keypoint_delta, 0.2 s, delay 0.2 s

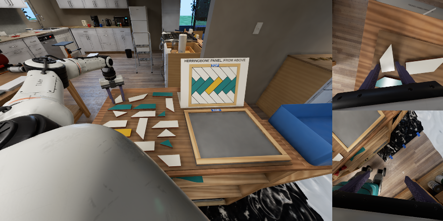R 319 185 -83, 0 100 0, 70 0 -72, 128. L -328 467 624, 0 100 0, 90 0 43, 59. Base. Head 46 42. Camera 493, 0 67 74, 100 0 0

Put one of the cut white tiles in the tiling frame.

R500500500 L500500500480500491519500509 B500500500
